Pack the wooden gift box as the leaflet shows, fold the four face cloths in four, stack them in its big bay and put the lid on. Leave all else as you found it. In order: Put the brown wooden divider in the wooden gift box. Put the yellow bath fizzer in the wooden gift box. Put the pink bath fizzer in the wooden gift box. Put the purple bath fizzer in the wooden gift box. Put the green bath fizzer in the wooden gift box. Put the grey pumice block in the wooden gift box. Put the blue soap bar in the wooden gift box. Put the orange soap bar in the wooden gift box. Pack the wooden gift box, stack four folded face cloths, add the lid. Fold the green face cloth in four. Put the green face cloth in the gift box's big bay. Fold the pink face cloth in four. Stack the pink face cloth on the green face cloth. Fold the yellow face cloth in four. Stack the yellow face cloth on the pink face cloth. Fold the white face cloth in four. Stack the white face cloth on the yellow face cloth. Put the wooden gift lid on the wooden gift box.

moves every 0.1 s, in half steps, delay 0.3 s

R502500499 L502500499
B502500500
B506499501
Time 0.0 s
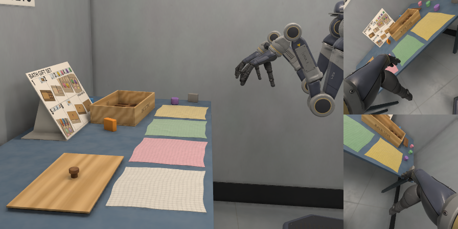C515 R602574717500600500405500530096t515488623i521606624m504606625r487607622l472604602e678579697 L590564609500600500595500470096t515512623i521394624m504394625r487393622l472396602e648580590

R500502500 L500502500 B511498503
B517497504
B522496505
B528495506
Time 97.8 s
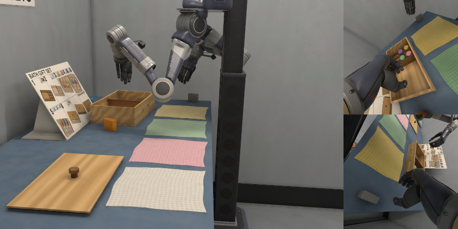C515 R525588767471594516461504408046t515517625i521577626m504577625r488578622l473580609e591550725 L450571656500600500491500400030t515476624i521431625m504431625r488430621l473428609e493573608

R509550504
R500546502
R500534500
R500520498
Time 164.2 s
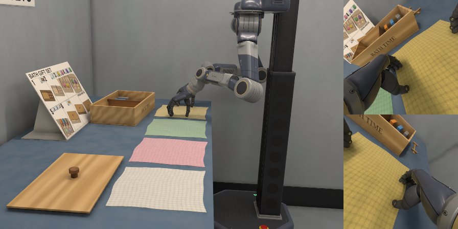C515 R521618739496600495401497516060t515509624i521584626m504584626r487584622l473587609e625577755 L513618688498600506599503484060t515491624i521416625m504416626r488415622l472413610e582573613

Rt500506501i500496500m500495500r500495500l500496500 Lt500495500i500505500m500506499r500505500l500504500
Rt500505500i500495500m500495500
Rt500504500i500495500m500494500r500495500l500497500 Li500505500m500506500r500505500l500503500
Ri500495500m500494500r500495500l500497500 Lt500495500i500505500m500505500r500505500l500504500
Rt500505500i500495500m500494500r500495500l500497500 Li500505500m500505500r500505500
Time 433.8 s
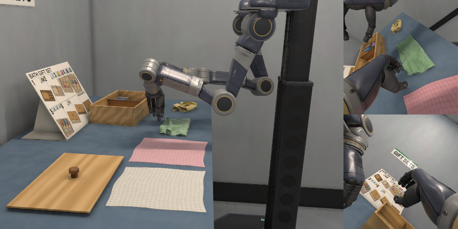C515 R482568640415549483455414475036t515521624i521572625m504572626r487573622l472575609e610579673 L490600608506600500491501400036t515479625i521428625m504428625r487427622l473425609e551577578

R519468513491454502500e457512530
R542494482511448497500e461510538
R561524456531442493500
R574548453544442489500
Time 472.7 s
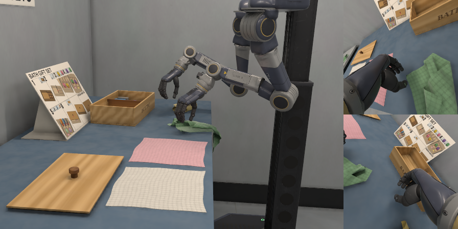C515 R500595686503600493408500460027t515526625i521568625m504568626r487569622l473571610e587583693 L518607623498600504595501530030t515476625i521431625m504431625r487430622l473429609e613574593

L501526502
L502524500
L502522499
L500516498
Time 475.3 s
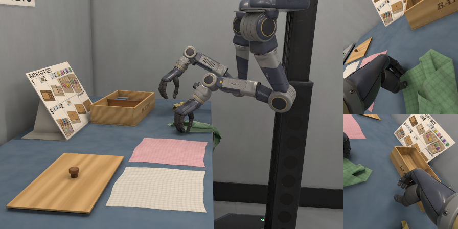C515 R500595686503600493408500460027t515526625i521568625m504568626r487569622l473571610e587583693 L515618624498600504595501531020t514479625i521442625m504445625r487447622l473443609e611575593

Li500505500
Li500506499r500501500
Lt502480496i500507497m501504498
Lt503467491i499512495m501507496
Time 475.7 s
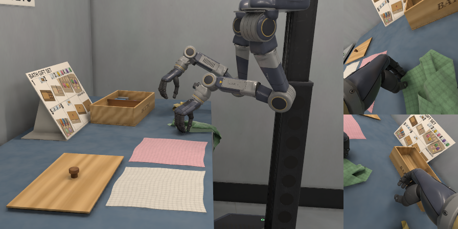C515 R500595686503600493408500460027t515526625i521568625m504568626r487569622l473571610e587583693 L514618624498600504595501531013t514479625i521448626m504452626r487452622l473450610e610575593

Lt505460484i498515492m501509494
L500502500
Lt503467485i497517491
hold
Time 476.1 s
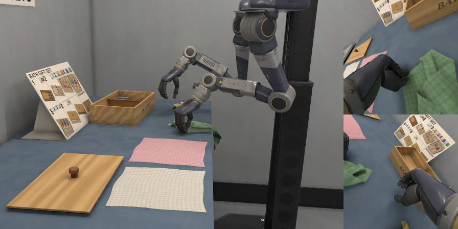C515 R500595686503600493408500460027t515526625i521568625m504568626r487569622l473571610e587583693 L514618623498600504595501531000t515468624i521454624m504455625r487453622l473451609e610575593

hold
hold
hold
L499498498
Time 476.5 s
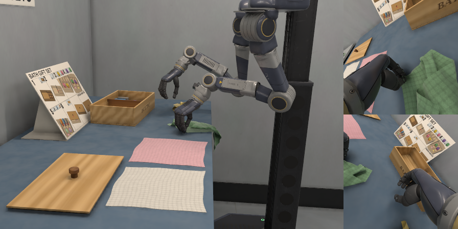C515 R500595686503600493408500460027t515526625i521568625m504568626r487569622l473571610e587583693 L514618624498600504595501531000t516465623i521452625m506455624r487453622l473451609e610575593

L497494495
L497488495
L495484495
L492486490500502502500
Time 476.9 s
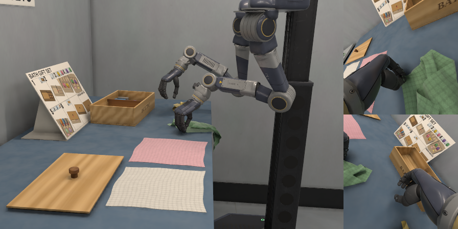C515 R500595686503600493408500460027t515526625i521568625m504568626r487569622l473571610e587583693 L514618623498600504595501531000t516465623i521452625m506455624r487453622l473451609e610575593

L489490485500506500500
L486492482502508500500
L483496479502510500500
L481498477502512500500
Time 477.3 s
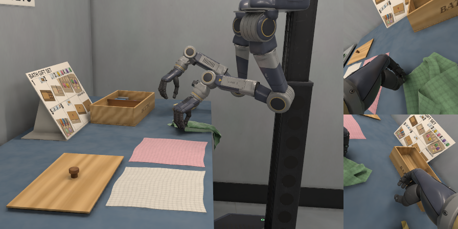C515 R500595686503600493408500460027t515526625i521568625m504568626r487569622l473571610e587583693 L513615622497600503595502530000t516465623i521452625m506455624r487453622l473451609e609576593

L480498474502514500500
L479498476502514500500i497519490
L481498477502512500500
L481498477501512502500
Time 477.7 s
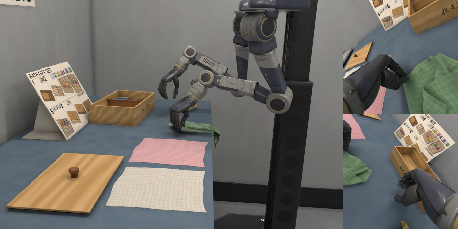C515 R500595686503600493408500460027t515526625i521568625m504568626r487569622l473571610e587583693 L509614617498600505597501523000t516465623i521452625m506455624r487453622l473451609e608577591

L481498477501512502500
L482498475500510500500
L482498473500510500500
L484500473502510500500
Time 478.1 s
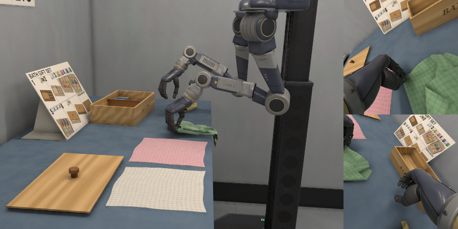C515 R500595686503600493408500460027t515526625i521568625m504568626r487569622l473571610e587583693 L504613612497600507599502513000t516465623i521452625m506455624r487453622l473451609e606578590

L482502473502508500500
L484502473502508500500t503469485
L484502475502508500500
L487502480500506500500
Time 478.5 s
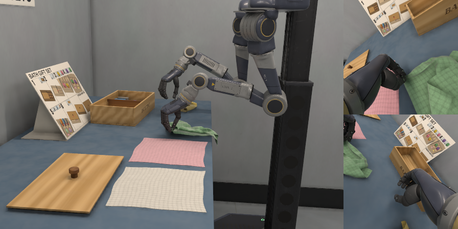C515 R500595686503600493408500460027t515526625i521568625m504568626r487569622l473571610e587583693 L500612607498600507600502505000t517465623i521452625m506455624r487453622l473451609e602579589

L491502485500504500500
L496500491
hold
hold
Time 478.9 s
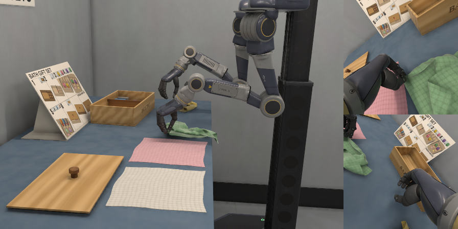C515 R500595686503600493408500460027t515526625i521568625m504568626r487569622l473571610e587583693 L496612601498600508600502499000t517465623i521452625m506455624r487453622l473451609e598580588

hold
L502502500
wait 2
R501506488502504500500t500503500i500499500m500498500r500498500l500499500
R503512472502508500500t500504499r500497500l500497500 L502502499502502499500
R503516455501510502500t501510498i499496499m500497499
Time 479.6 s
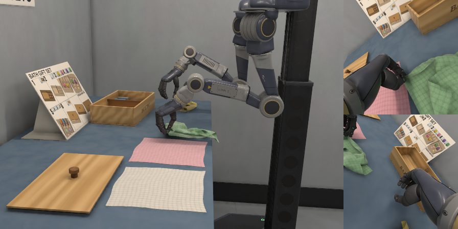C515 R500595686503600493408500460027t515526625i521568625m504568626r487569622l473571610e587583693 L496612600498600509600502499000t517465623i521452625m506455624r487453622l473451609e598580588

R504520445501514502500t500502500i500499500m500499500 L500500498502502500500
R505522441502516500500t500506498i500497499m500498499 L500500498502502500500
R505524441502514500500t499496501i500500501m500500501 L500500498504502501500
R503524441500514502500m500501500 L500500498
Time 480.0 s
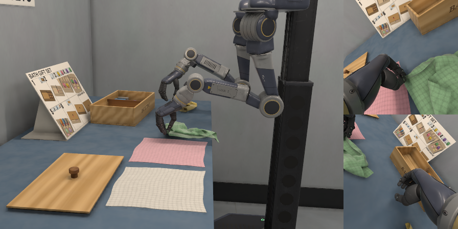C515 R500597680502600494406499465021t515530624i521567625m504566625r487566622l473568610e590583689 L496613600499600510600501498000t517465623i521452625m506455624r487453622l473451609e598580588

R505524441500514502500t500495501m500501500 L500500498502502499500
R505524441502514500500 L500500498502502499500
R502524443502514500500 L500502500504502501500
R502522451501512502500 L500502500
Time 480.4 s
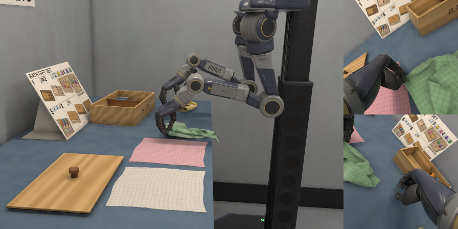C515 R501602667500600494403499476020t515531624i521565626m504565626r487566622l473568610e596583684 L496612600499599512600502497000t517465623i521452625m506455624r487453622l473451609e598580588

R502520459500508502500 L500500498502502500500
R502522468 L500500498502502499500
R500520477 L500500498504500499500
R499520479 L500500500504502501500
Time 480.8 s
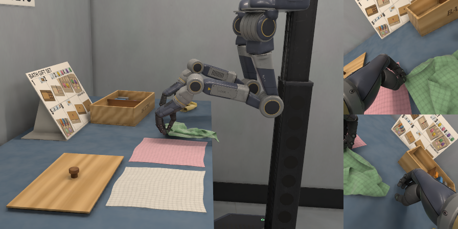C515 R501607655499600496401499486022t515529624i521565626m504566625r487566622l473568610e597583684 L496612600499599514600502495000t517465623i521452625m506455624r487453622l473451609e598581588

R498520483 L500500500502502500500
R501522490 L500500498502502500500
R501522494 L500500498504502501500
R500520498
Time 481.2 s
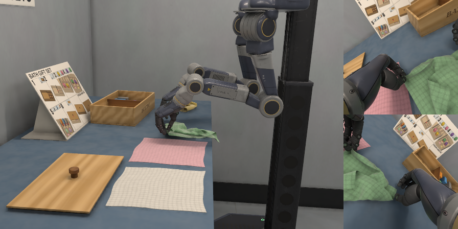C515 R501611649499600495401499488022t515528624i521565626m504566625r487566622l473568610e596583685 L496612600500599516600501494000t517465623i521452625m506455624r487453622l473451609e597581588

R500518500e507498489 L502502499502502499500
R502516500e507498489 L502502499502502499500
R502512500e506498493 L500500498
R500508500e503500497 L500500498502500500500
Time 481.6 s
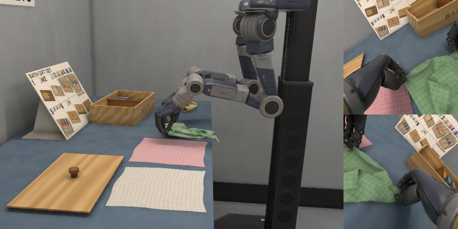C515 R501616647499600495401498487022t515528624i521565626m504566625r487566622l473568610e597583684 L496612600499598518600502493000t517465623i521452625m506455624r487453622l473451609e597581588

R500506502e500500498
R502506500e500500498 L500502500502502500500
Re500500498
hold
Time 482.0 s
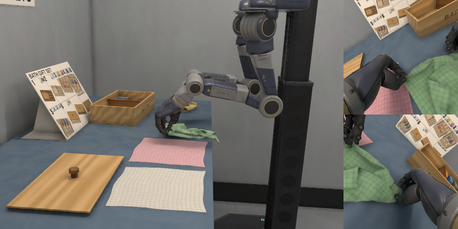C515 R501618647499600495401498488022t515528624i521565626m504566625r487566622l473568610e598583683 L496612599500598520600502492000t517465623i521452625m506455624r487453622l473451609e597581588

hold
hold
R498504500t500504500i500494499m500496500r500494500l500494500
hold
R496506501t500505500i500494500m500495500r500494500l500494499
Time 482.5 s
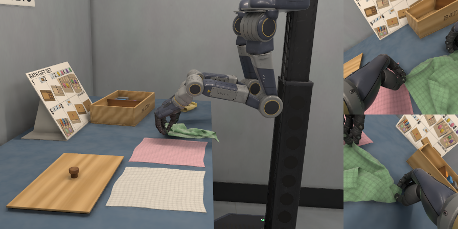C515 R501618647499600495401498488022t515528624i521565626m504566625r487566622l473568610e598583683 L496612599500598521600502491000t517465623i521452625m506455624r487453622l473451609e596581588

R494506500t500501500i500496500m500495500r500494500l500494499
R494506500i500496500m500495500r500494500l500494500
R494506500i500495500m500495500r500494500 L500502500
R494506500i500495500m500495500r500494499l500495500
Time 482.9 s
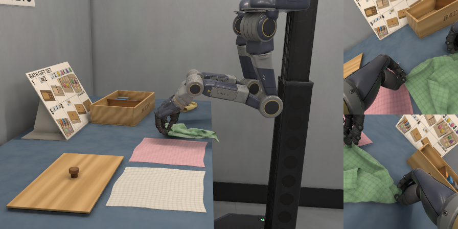C515 R501618647499600495401499488018t515527625i521559625m504561625r487559622l473561609e597583684 L496612599500598521600502491000t517465623i521452625m506455624r487453622l473451609e596581588

Ri500495500m500495500r500494499l500494500
Ri500495500m500495500r500494500
R498506500i500495499m500495500l500495500
Ri500495499m500495500
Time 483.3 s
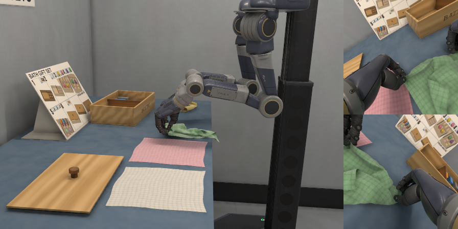C515 R500618647499600495401499488015t515524625i521554625m504555625r487552622l472555609e595583686 L496612599500598521600502491000t517465623i521452625m506455624r487453622l473451609e597581588

Rt500509499i500499500m500499500
Rt501522495i499493498m500497498
Rt503535488i498486494m501494496
Rt504540483i498482491m501491495
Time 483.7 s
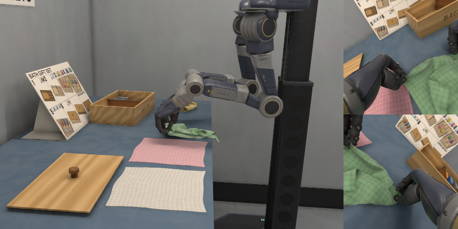C515 R500618647499600495401499488010t515524625i521548625m504549626r487547622l472549609e595583686 L496612599500598521600502491000t517465623i521452625m506455624r487453622l473451609e597581588

Rm501491496
R500504500t504529486
Ri497483491m500491495
Rt505529485m499490495
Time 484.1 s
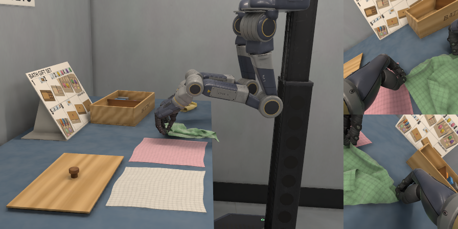C515 R499618647499600495401499488000t514539622i521545624m505548624r487547622l472549609e595583686 L496612599500598521600502491000t517465623i521452625m506455624r487453622l473451609e597581588

hold
hold
R500500502500502500500t506530485
R501496504
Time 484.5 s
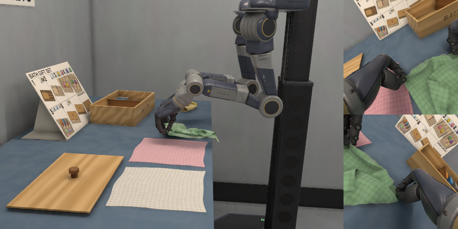C515 R499618647499600495401498488000t514540622i521545624m503547625r487547622l472549609e595583686 L496612599500598521600502491000t517465623i521452625m506455624r487453622l473451609e596581588

R501492504498504500500
R501490502498506501500
R500488502498506501500t506527486
R501486504498504501500
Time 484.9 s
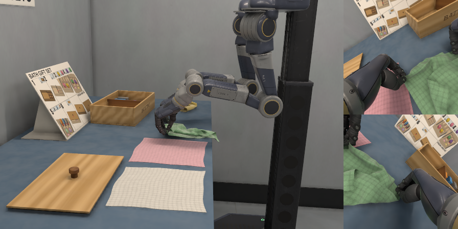C515 R499618648499600495401499489000t513542622i521546624m502547625r487547622l472549609e595583686 L496612599500598521600502491000t517465623i521452625m506455624r487453622l473451609e596581588

R501486504498504501500
R501488504498506501500
R501488504498506500500
R501488504498506500500
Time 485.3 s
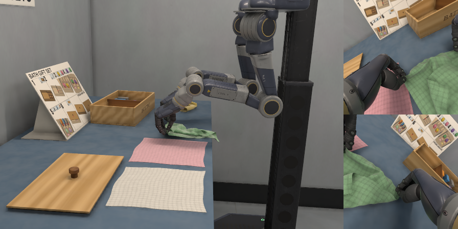C515 R499614648498600493400497493000t513543622i521546624m502547625r487547622l472549609e595583686 L496612599500598521600502491000t517465623i521452625m506455624r487453622l473451609e596581588

R500490502
R501494502500502502500
hold
R502500500
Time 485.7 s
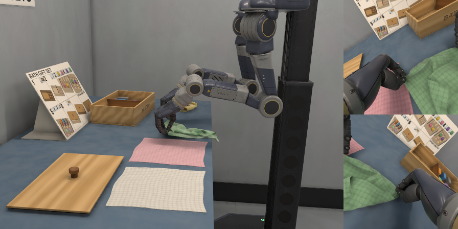C515 R499612649497600492400497497000t513543622i521546624m502547625r487547622l472549609e595583686 L496612599500598521600502491000t517465623i521452625m506455624r487453622l473451609e596581588

R500500500
hold
hold
hold
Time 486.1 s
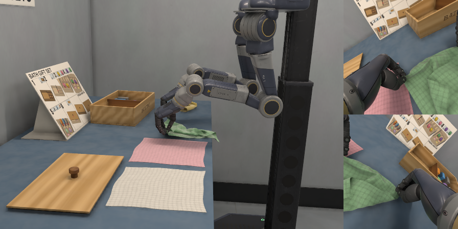C515 R499611649497600492400496498000t513543622i521546624m502547625r487547622l472549609e596583685 L496612599500598521600502491000t517465623i521452625m506455624r487453622l473451609e597581588

hold
hold
hold
hold
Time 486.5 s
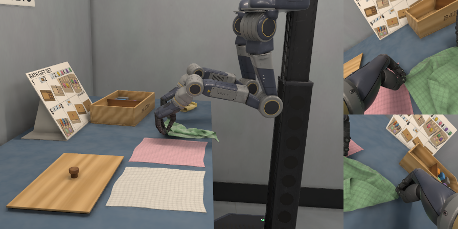C515 R499611649497600492400496498000t513543622i521546624m502547625r487547622l472549609e595583686 L496612599500598521600502491000t517465623i521452625m506455624r487453622l473451609e597581588

R501492504500502500500 L501492502498498501500
R502482509500504502500 L500480506495498503500
R503470513499506504500 L500468508494500507500
R504464517500508506500 L498460510492500508500
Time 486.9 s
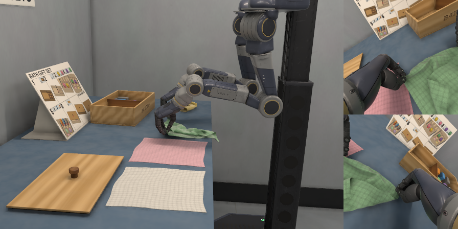C515 R499611650497600492400497498000t513543622i521546624m502547625r487547622l472549609e595583686 L496612599500598521600502491000t517465623i521452625m506455624r487453622l473451609e597581588

R501460519500510506500 L499458512490500508500
R501460519500510506500 L499456512492500508500
R502458517500506506500 L497456512494500509500
R502458515500504506500 L498456510494500509500
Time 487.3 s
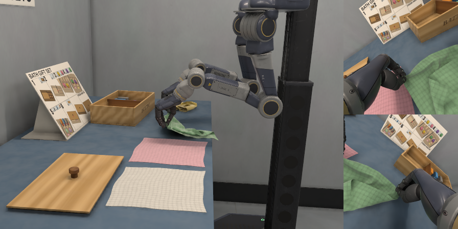C515 R499603653493599492400493503000t513543622i521546624m502547625r487547622l472549609e596583685 L495604601495599515599506492000t517465623i521452625m506455624r487453622l473451609e597581587

R500456515500504506500 L498454508498500508500
R499454512502502509500 L499454510500500508500
R497454512502500509500 L498454510500500508500
R499454512500500508500 L498452508500500508500
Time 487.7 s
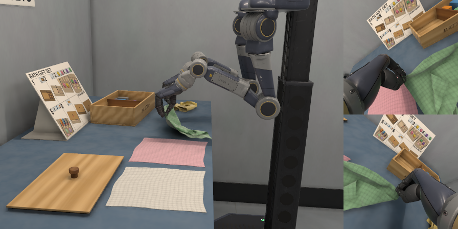C515 R499594656487599492401488508000t513543622i521546624m502547625r487547622l472549609e595583686 L494594603489599510599512491000t517465623i521452625m506455624r487453622l473451609e594582585

R499452512500500508500 L498452508502500509500
R499452512502500509500 L500454508502500509500
R499454512502500509500 L500454508500500508500
R499456510500500508500e467494531 L498454508500500508500
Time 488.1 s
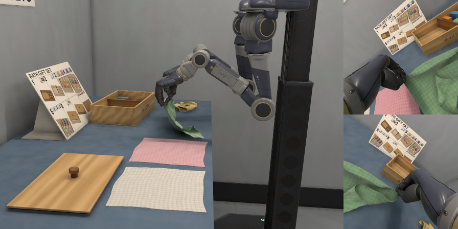C515 R498583659481598493402481509000t513543622i521546624m502547625r487547622l472549609e592583689 L493583605482598510598519492000t517465623i521452625m506455624r487453622l473451609e590582582

R498456510500500508500 L498454508502500509500
R498458510502500509500 L499458506502500509500
R499460506500500508500 L499460506500500508500
R499460506500500508500 L499460506500500508500
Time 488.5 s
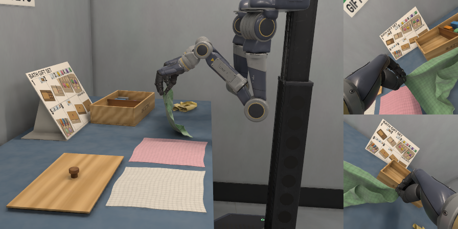C515 R497572662474596494404475509000t513543622i521546624m502547625r487547622l472549609e585583694 L493572607476597511597525492000t517465623i521452625m506455624r487453622l473451609e584583579

R499460506500500506500 L499460506502500509500
R499460506500500506500 L499462506502500509500
R500460506502498509500 L499462506500502508500e454494480
R500462506502500509500 L499460504500502506500e450492479
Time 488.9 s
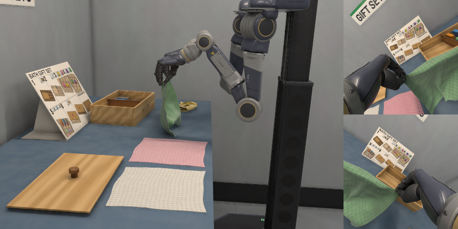C515 R496563663468595494405469508000t513543622i521546624m502547625r487547622l472549609e578581700 L492563608470595511595531492000t517465623i521452625m506455624r487453622l473451609e576583576

R499462506500500508500 L499460504500500506500e450490485
R499462506500500506500 L500462506500500508500e453488490
R500470506500500506500 L501470504500500506500
R500478502 L500478502501500504500
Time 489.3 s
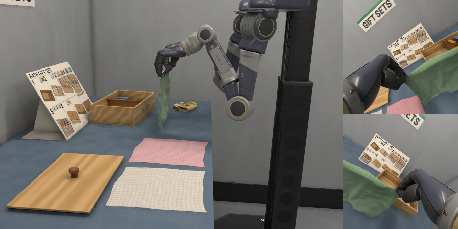C515 R496554665463593495407463508000t513543622i521546624m502547625r487547622l472549609e569578704 L491554609464593512593537492000t517465623i521452625m506455624r487453622l473451609e566582573

R500488502
L502498500
hold
hold
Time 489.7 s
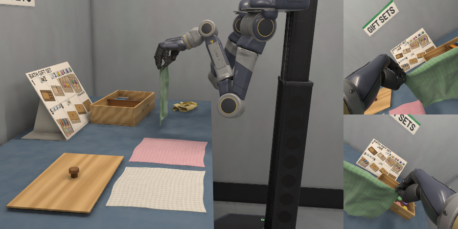C515 R495547666459591495409460508000t513543622i521546624m502547625r487547622l472549609e562575707 L490548610460591512591541492000t517465623i521452625m506455624r487453622l473451609e558579571

hold
hold
hold
hold
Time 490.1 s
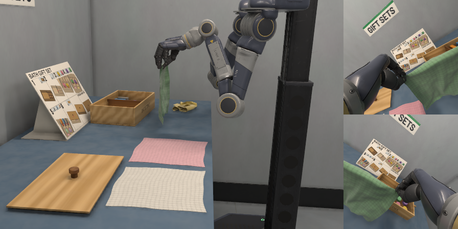C515 R495548666459591495409460508000t513543622i521546624m502547625r487547622l472549609e562575707 L490548610461591512591541492000t517465623i521452625m506455624r487453622l473451609e557579571

hold
hold
R498502500 L496502501
R492506500 L489504501
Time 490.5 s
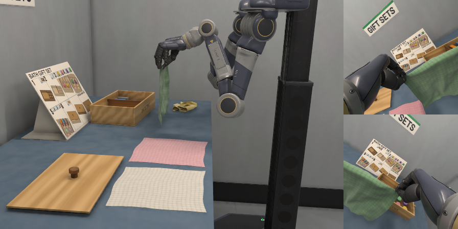C515 R495548666459591495409460508000t513543622i521546624m502547625r487547622l472549609e562575707 L490548610461591512591541492000t517465623i521452625m506455624r487453622l473451609e557579571

R485508502 L485508500
R481508503 L481510501
R479510503 L479510501
R479510503 L479510501
